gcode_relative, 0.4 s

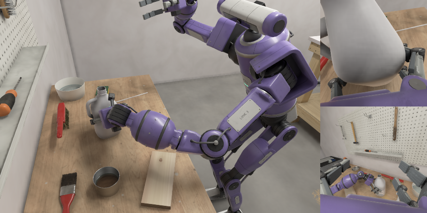R 497 -152 510, 85 53 -9, 48 -82 -30, 128. L 744 -33 81, 22 -78 -59, -96 -27 0, 109. Camera 728 825 732, -22 -79 -58, -97 26 1

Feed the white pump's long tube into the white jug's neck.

T1 G91 G1 X27.1 Y-18.3 Z-72.9 A-2.0 B8.1 C0.1 S87.9
T2 G91 G1 X-28.7 Y22.6 Z12.3 A0.3 B-0.1 C8.0 S97.0
